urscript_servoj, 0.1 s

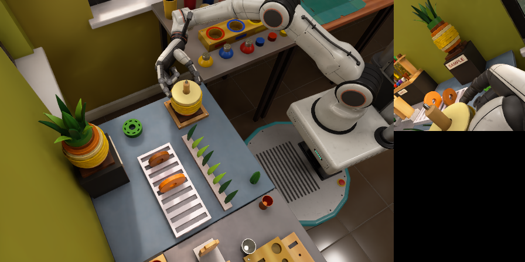R joints 55 59 67 22 123 -94, 555 -293 124, -10 95 -29, 99 10 -1, 65, tips 21 8 177, 21 124 178, 9 64 89, -14 61 79, -31 59 72. Torso joints 461. Base. Camera 793 313 982, -22 -43 -88, -92 39 4
servoj([0.9613, 1.0365, 1.1716, 0.3904, 2.1491, -1.6423])
rq_move(133)
set_thumb([0.021, 0.008, 0.177])
set_index([0.021, 0.124, 0.178])
set_middle([0.009, 0.064, 0.089])
set_ring([-0.014, 0.061, 0.079])
set_little([-0.031, 0.059, 0.072])
set_torso([0.461])
set_base([0.000, 0.000, 0.0000])

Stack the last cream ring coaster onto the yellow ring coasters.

servoj([0.9610, 1.0367, 1.1720, 0.3906, 2.1474, -1.6410])
rq_move(161)
set_thumb([0.021, 0.020, 0.177])
set_index([0.022, 0.112, 0.178])
set_middle([0.009, 0.063, 0.090])
set_ring([-0.014, 0.061, 0.080])
set_little([-0.030, 0.059, 0.073])
